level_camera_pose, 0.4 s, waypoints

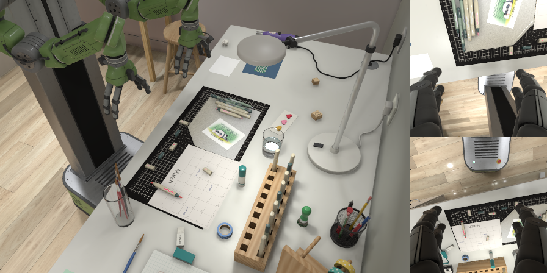R -275 742 851, 0 100 0, 59 0 81, 126, tips 18 -74 147, 18 74 147, -18 74 147, -18 -74 147. L -74 780 1097, 0 100 0, -59 0 -81, 126, tips 18 74 147, 18 -74 147, -18 -74 147, -18 74 147. Base. Camera 973, -3 73 68, 100 4 0
R431686463500600500559500581126t500500500i500500500m500500500r500500500 L482695524500600500441500419126t500500500i500500500m500500500r500500500 B500500500

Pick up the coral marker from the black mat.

R431686461500600500559500581126 L481695523500600500441500419126 B545426563
